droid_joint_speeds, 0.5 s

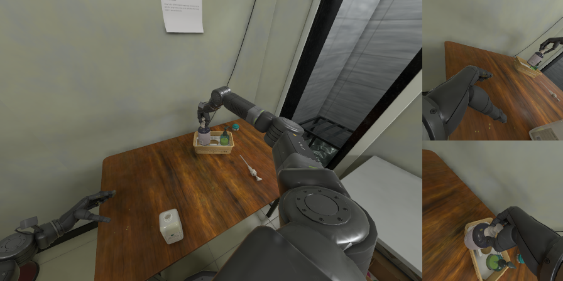R joints 69 60 -55 67 72 -62 3, 593 -487 241, 0 0 -100, 100 1 0, 19, tips 17 30 124, 18 66 126, 4 61 125, -13 58 122, -28 60 109. L joints 40 26 -42 64 111 -52 -6, 533 52 115, -34 -84 -42, -93 37 0, 96, tips 15 12 123, 21 -103 125, 4 -106 126, -12 -107 122, -27 -103 103. Torso joints 320. Base. Head -42 38. Camera 68 -60 673, 57 -53 -63, -67 -74 1

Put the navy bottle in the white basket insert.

[0.08, -0.14, 0.01, -0.54, -0.28, 0.09, 0.26, 0.96, -0.003, -0.006, 0.004, 0.000, 0.000, 0.000, 0.000, 0.000, 0.000, 0.000, 0.000, 0.000, 0.000, 0.000, 0.000, 0.00, 0.00, 0.00, 0.00, 0.00, 0.00, 0.00, 0.00, 0.000, 0.000, 0.000, 0.000, 0.000, 0.000, 0.000, 0.000, 0.000, 0.000, 0.000, 0.000, 0.000, 0.000, 0.000, 0.000, 0.000, 0.000, 0.000, 0.00, 0.00]
